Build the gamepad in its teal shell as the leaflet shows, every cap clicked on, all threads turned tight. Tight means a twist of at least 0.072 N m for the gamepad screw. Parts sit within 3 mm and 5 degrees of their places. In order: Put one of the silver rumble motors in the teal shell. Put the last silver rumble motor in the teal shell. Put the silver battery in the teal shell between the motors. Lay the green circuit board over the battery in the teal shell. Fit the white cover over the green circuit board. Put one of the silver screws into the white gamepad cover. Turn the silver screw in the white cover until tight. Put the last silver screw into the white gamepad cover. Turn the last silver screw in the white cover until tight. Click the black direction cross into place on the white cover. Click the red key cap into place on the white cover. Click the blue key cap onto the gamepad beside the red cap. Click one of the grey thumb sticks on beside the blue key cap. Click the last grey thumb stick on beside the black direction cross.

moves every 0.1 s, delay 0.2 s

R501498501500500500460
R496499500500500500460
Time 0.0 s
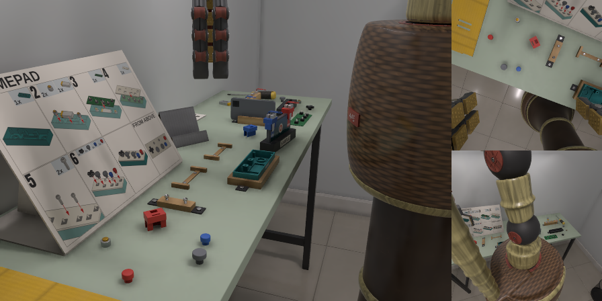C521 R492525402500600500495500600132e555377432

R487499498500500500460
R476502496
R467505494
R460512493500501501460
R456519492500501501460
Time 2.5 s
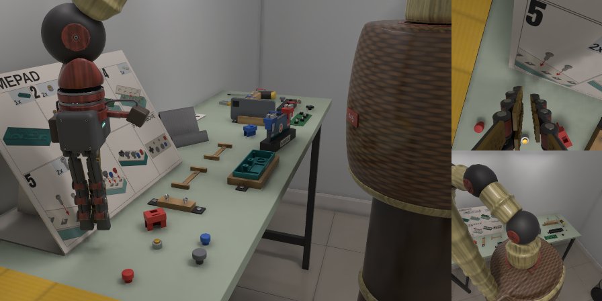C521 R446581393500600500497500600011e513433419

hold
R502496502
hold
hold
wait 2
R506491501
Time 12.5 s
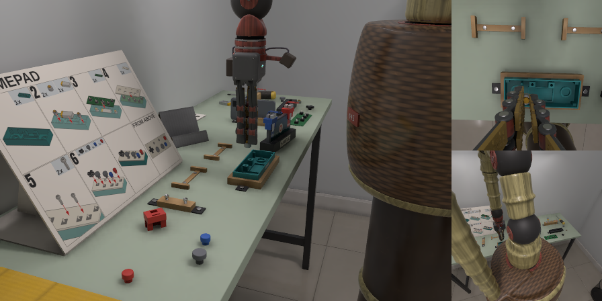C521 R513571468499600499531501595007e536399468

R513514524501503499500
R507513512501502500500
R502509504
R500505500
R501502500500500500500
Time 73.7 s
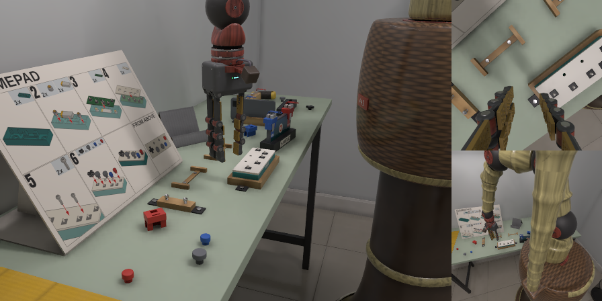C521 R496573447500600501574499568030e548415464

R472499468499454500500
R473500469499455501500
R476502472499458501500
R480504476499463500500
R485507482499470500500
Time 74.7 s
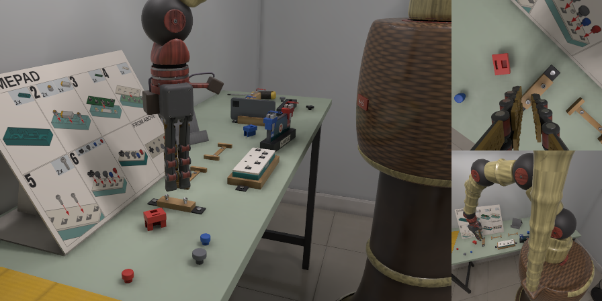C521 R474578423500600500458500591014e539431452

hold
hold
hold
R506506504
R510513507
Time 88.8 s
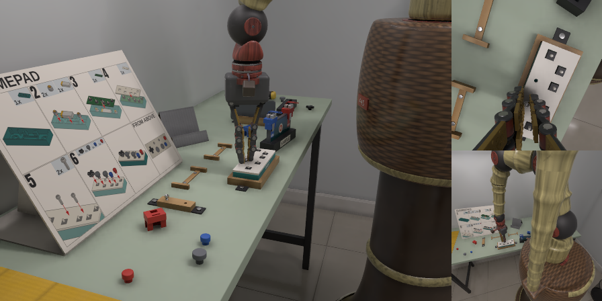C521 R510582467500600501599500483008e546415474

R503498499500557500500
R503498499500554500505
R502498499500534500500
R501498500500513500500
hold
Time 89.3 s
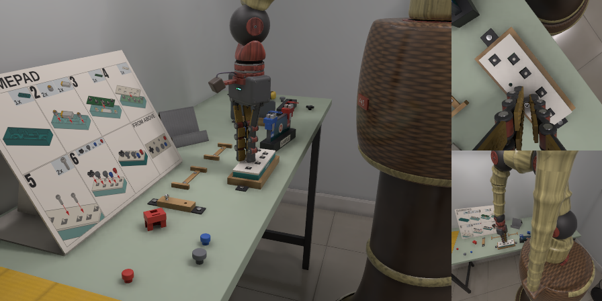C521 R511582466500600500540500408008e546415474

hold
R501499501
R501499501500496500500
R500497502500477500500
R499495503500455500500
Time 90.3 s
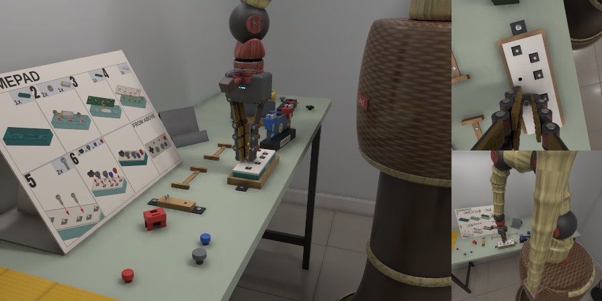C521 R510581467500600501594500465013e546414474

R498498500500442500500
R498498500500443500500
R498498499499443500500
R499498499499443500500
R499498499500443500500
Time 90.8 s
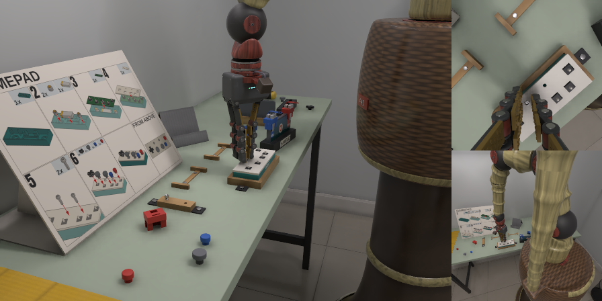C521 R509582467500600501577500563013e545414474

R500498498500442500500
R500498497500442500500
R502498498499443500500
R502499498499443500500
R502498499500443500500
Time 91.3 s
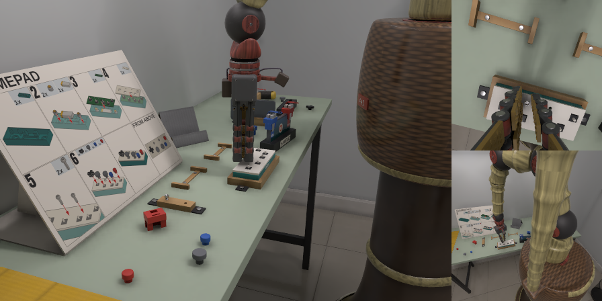C521 R508581465500600500483500599013e545414473

R503498499500443500500
R504499499500443500500
R504499500499442500500
R504500501499442500500
R503500501500447500500
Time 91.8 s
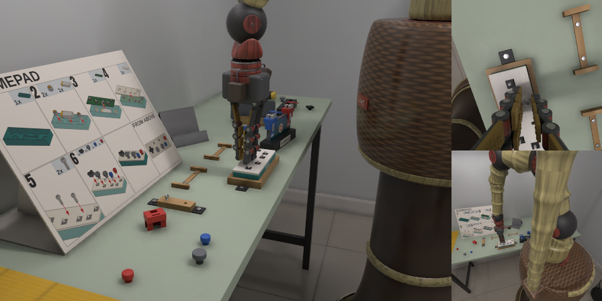C521 R509581464500600500406500535013e545414472

R503500501500466500500
hold
hold
hold
R501500501
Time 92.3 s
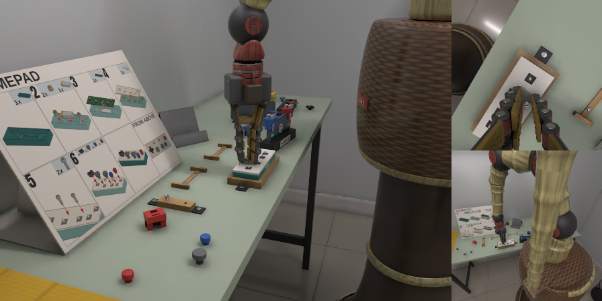C521 R510582464500600500403500474013e545414472

R501501501500500500495
hold
hold
hold
hold
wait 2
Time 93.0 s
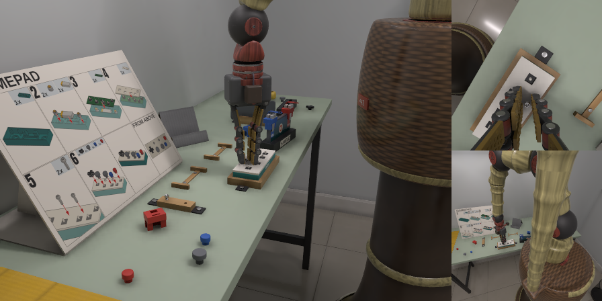C521 R510582464501600500403501474012e545415472

R502499501500500501497
hold
hold
R501499501500504500500
R500499501500523500500
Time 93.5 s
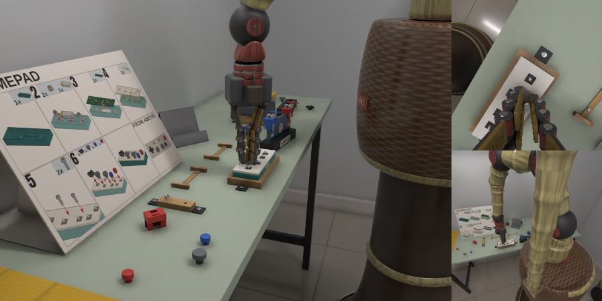C521 R510582464500600500403500474008e545415472

R499499501500544500500
R498499501500555500500
R498499502500557500500
R499499503500557500500
R499499503500558500500
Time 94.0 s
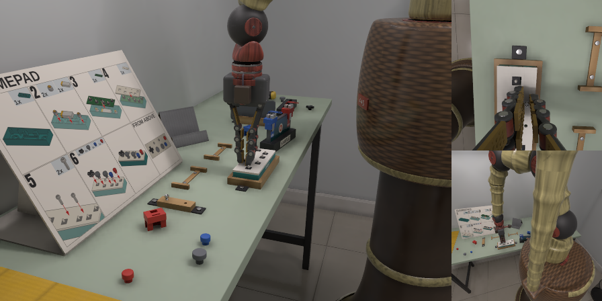C521 R509582464500600500411500546008e544415472

R500499503500558500500
R500499504500557500500
R501499504500557500500
R502499504500558500500
R502499504500558500500
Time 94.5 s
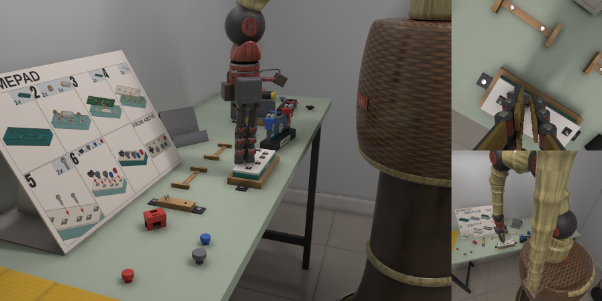C521 R508583465500600500496500600008e544415473

R503499503501557500500
R504499503501557500500
R504499502500557500500
R504499502500557500500
R505499502500557500500
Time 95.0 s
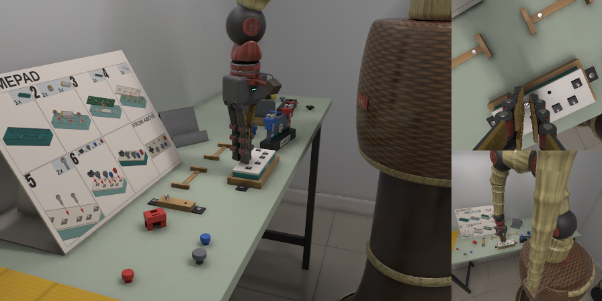C521 R509583467500600500585500553008e544415474

R505499501500557500500
R505499500500557500500
R504499500500557500500
R504499499500558500500
R504499498500558499500
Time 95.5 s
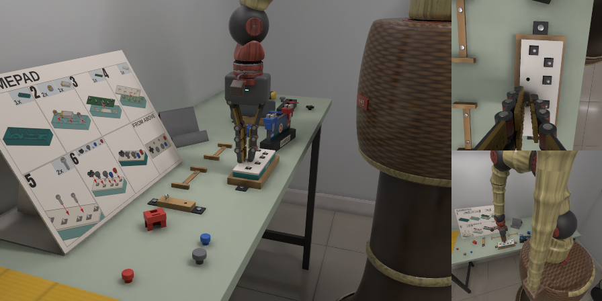C521 R510583467500600500589500454008e544415474

R503499498500553499506
R502499499500534500500
R502499500500513500500
hold
R501499501500496500500
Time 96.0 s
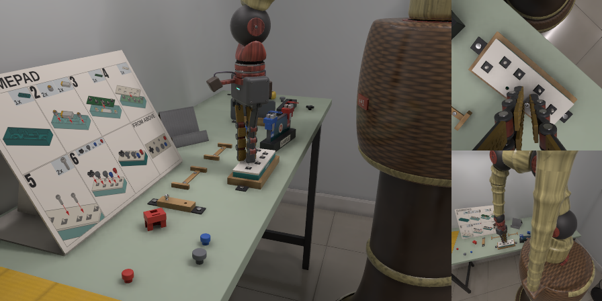C521 R511582466500600500535500406012e545414473

R500498503500476500500
R499496503500455500500
R498496503499444500500
R497497503499442500500
R498498502500443500500
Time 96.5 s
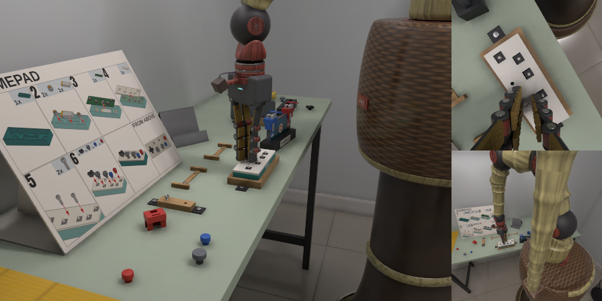C521 R511582466500600500578500438014e544414474

R498498501500443500500
R497498500500442500500
R498498500499442500500
R498498500499443500500
R499498500500443500500
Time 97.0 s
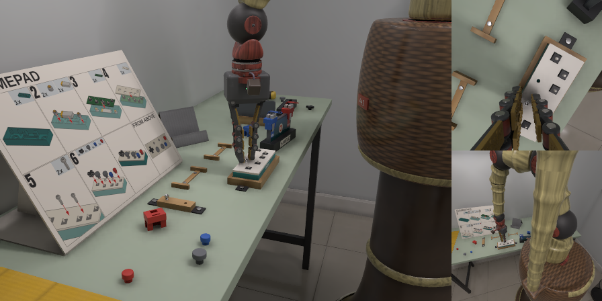C521 R509582467500600501593500537014e544414474

R499498499500443500500
R499498498500443500500
R500499498499443500500
R500498498499442500500
R501498498500442500500
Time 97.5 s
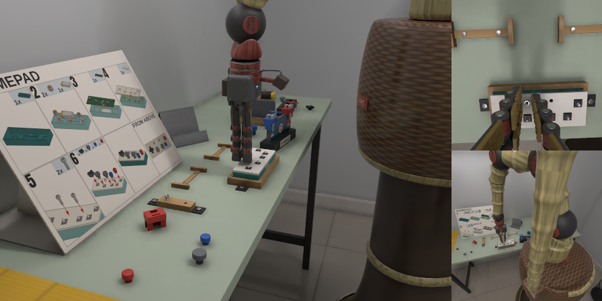C521 R508582465500600500515500599014e543414473

R502498498500443500500
R503499499499443500500
R503498499499443500500
R503498500500443500500
R504499500500443500500
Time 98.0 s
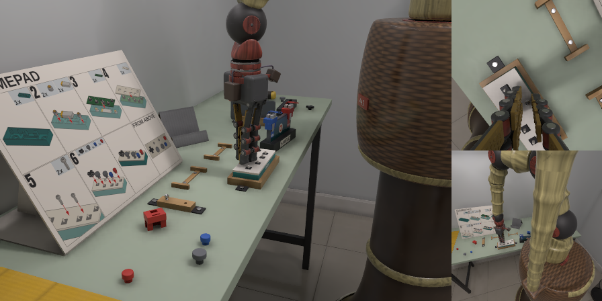C521 R509582464500600500422500562014e543414472

R504500500499442500500
R504501500499446500500
R502500501500466500500
R501499501500487500500
hold
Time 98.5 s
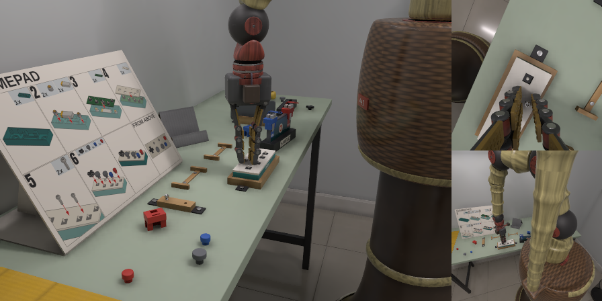C521 R510582464501600500403500476014e544414472

hold
R501499501
R500500501500500501494
hold
hold
hold
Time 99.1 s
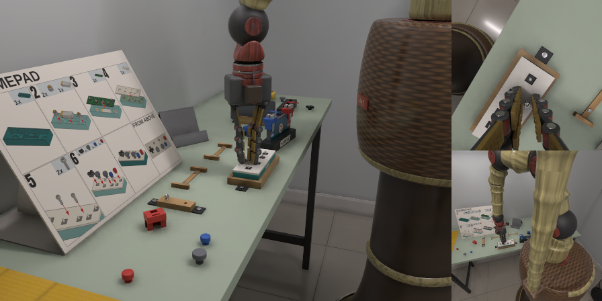C521 R510582464500600500404500474014e544414472

hold
hold
R501499501500504500500
R500499501500524500497
R499499501500545500500
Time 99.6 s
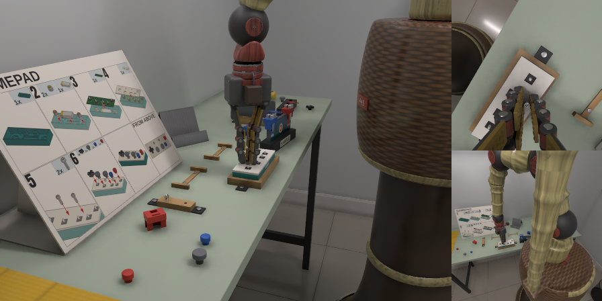C521 R510583464500600500403500474009e543415472

R498499502500555500500
R498499502500557500500
R499499503500557500500
R499499503500557501500
R500499503500557501500
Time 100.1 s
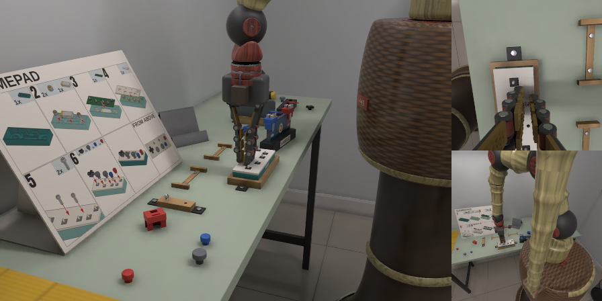C521 R508583464500600500417500555008e543415472

R500499503500558500500
R500499504500558500500
R501499504500557500500
R502499504500557500500
R502499504500557500500
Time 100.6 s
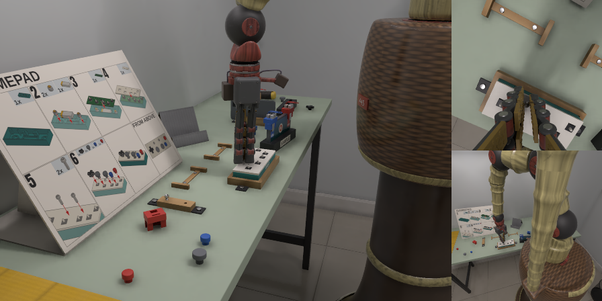C521 R508583466499600500506500600008e542415473

R503499503500557500500
R503499503501558500500
R504499502501558500500
R504499502500557500500
R504499501500557500500
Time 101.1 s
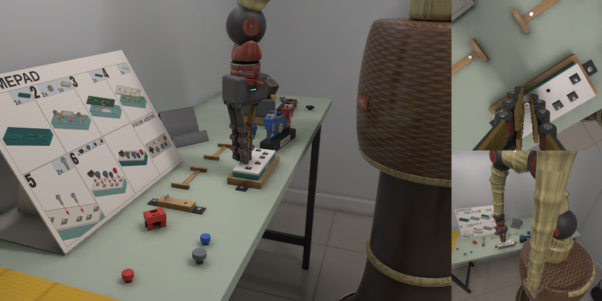C521 R509583467500600501590500544008e543415473

R504499500500557500500
R504499500500557500500
R503499499500557500500
R503499499500558500500
R502499498500554500506
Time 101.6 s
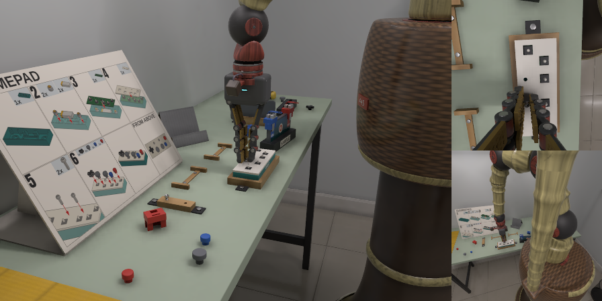C521 R510583467500600500583500445008e543414474

R502499499500534500500
R501499500500513500500
hold
hold
hold
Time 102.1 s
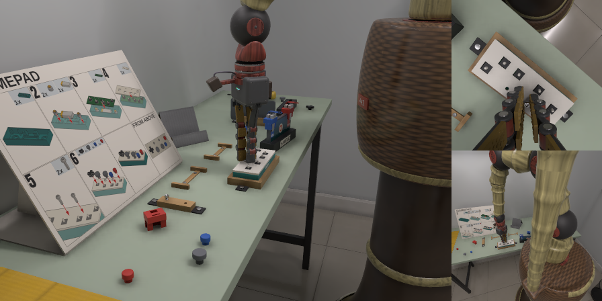C521 R511583466500600500535500406011e543414473

R501499501500495500500
R500498502500476500500
R500496503500455500500
R499496504500445500500
R498496503500443500500
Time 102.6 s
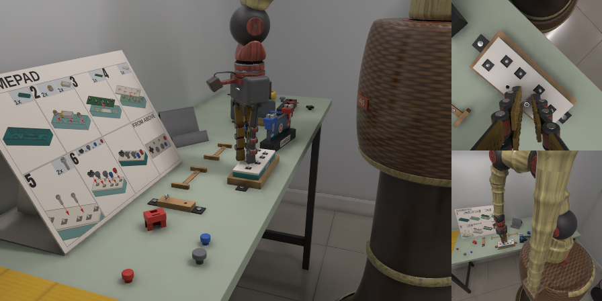C521 R511582466501600500556500417014e543414473

R498498502499443500500
R497498501499443500500
R498499501500443500500
R498498500500442500500
R499498499500442500500
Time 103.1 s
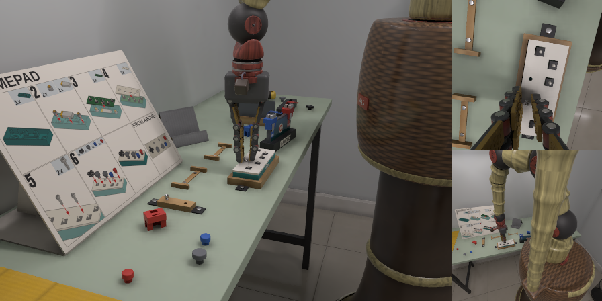C521 R509582467500600500600500506014e543414474

R498498499499443500500
R499499499499443500500
R499499499500443500500
R500498498500443500500
R501498498500442500500
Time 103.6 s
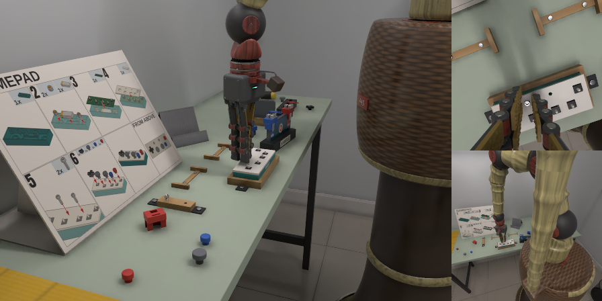C521 R508582466500600500545500589014e542414473

R501498498499442500500
R502499498499443500500
R502498499500443500500
R503498499500443500500
R503498499500443500500
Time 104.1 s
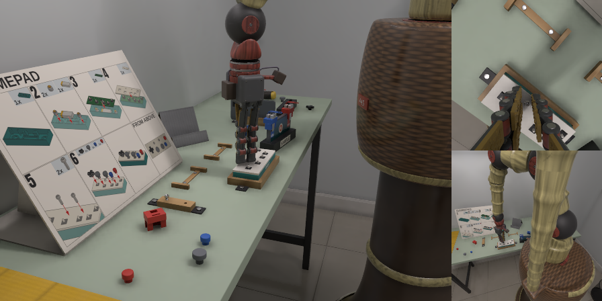C521 R508582465500600500445500583014e542414472

R504499500499443500500
R504500501499442500500
R504501501500446500500
R502500501500466500500
R501499501500487500500
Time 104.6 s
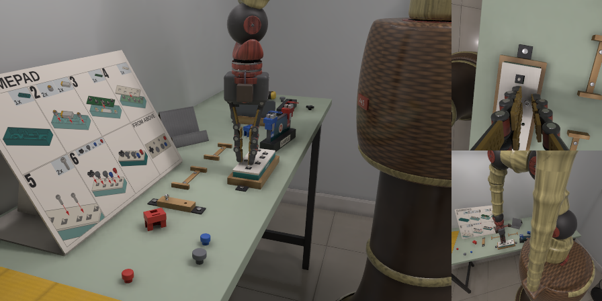C521 R510582464500600499400500494014e543414472

hold
hold
R501499501
R501500501500500500494
hold
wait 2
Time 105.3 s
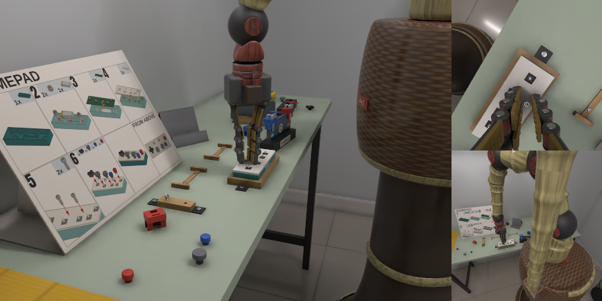C521 R510582464501600500404501474014e543414472

hold
hold
R501499501500504501500
R500499501500524501497
R498499501500545500500
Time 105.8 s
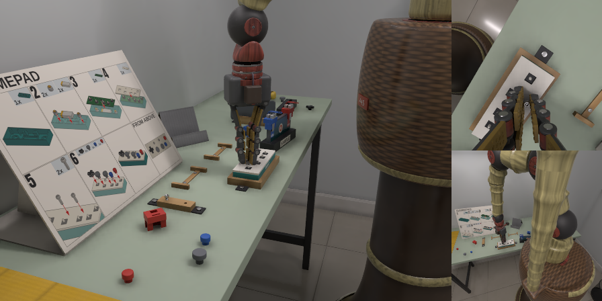C521 R510583464501600500403501474008e543414472

R498499501500555500500
R498499502500557500500
R498499502500557501500
R498499503500557501500
R499499503500557501500
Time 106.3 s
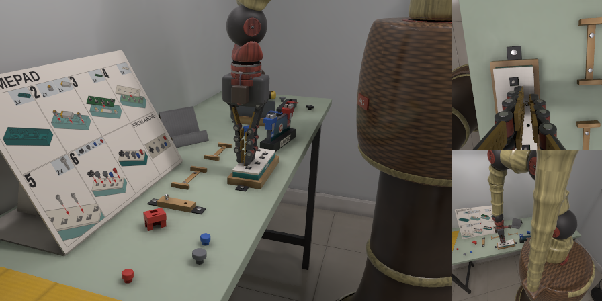C521 R509583464500600500417500555008e542414472

R499499504500558500500
R500499504500558500500
R501499504500557500500
R502499504500557500500
R502499504500557500500
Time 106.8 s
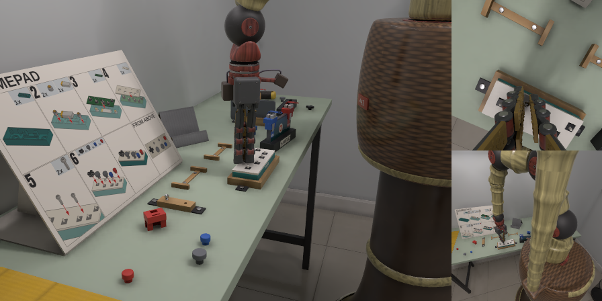C521 R508583466500600500506500600008e542415473

R503499503501557500500
R503499503501557500500
R504499502501558500500
R504499502500558500500
R504499501500557500500
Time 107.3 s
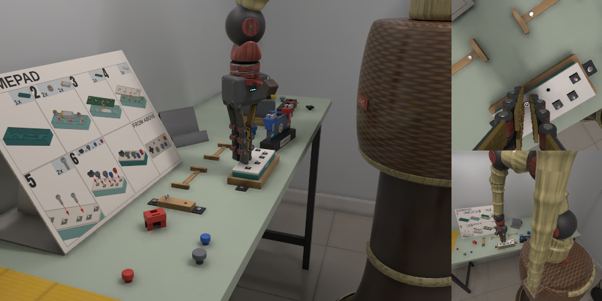C521 R509583467500600501590500545008e542414474

R504499501500557500500
R504499500501557500500
R504499499501557500500
R504499499500558500500
R503499499500554500506
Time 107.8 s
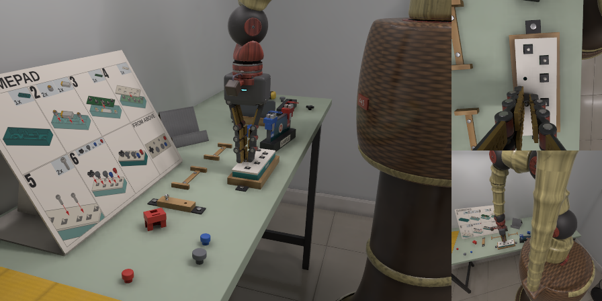C521 R510583467500600500583500445008e542414473

R502499500500534500500
R501499500500513500500
hold
R501499501
hold
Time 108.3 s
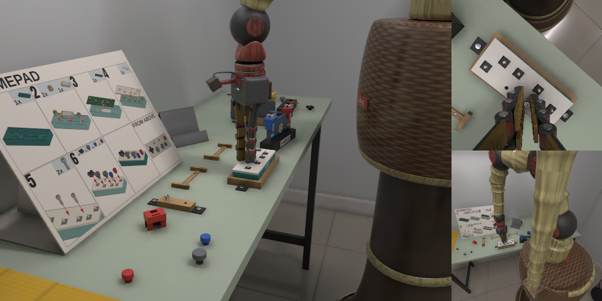C521 R511583466500600500535500406008e543414473

R501499501500496500500
R500498502500476500500
R500496503500454500500
R499496503500443500500
R498496503500441500500
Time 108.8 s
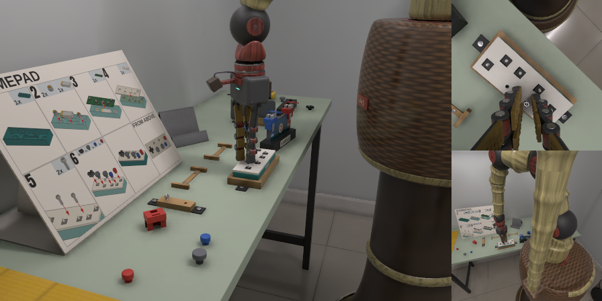C521 R511582466500600500556500417014e543414473

R498498502500440500500
R498498501499441500500
R498498501499441500500
R497498501500441500500
R498499500500441500500
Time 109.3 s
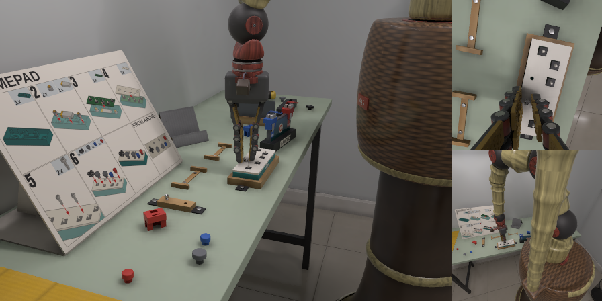C521 R509582467500600500600500510014e542413474

R499499498500441500500
R500498498500441500500
R500498498500441500500
R500498498500441500500
R500498498499441500500
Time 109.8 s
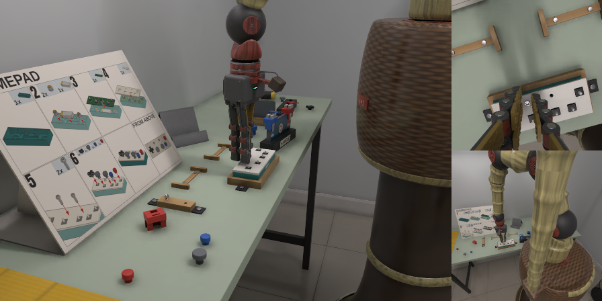C521 R508582466499600501538500592014e542413473

R501498498499441500500
R502498499500441500500
R503499499500440500500
R503499499500440500500
R504500499500441500500
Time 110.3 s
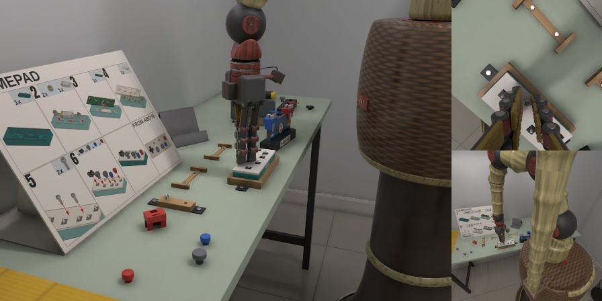C521 R508582465499600500437500577014e542413472

R503500500500445500500
R503500501500465500500
R501499501499487500500
hold
R501498501500500500500
